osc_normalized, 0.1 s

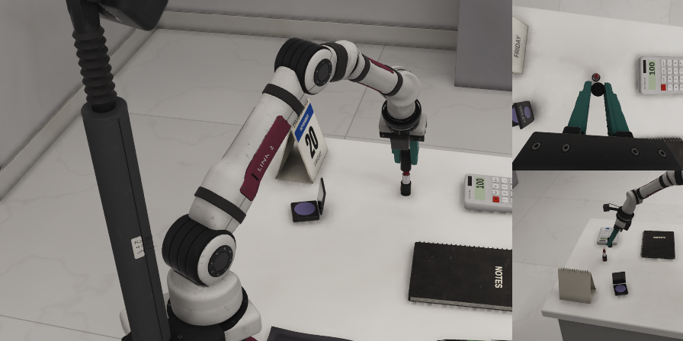R 247 -526 107, 32 -31 -90, -70 -72 0, 20. Camera -878 290 1053, 75 -33 -57, -45 -89 -8

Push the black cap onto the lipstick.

[0.023, -0.020, -0.007, 0.000, 0.000, 0.000, 0.99]
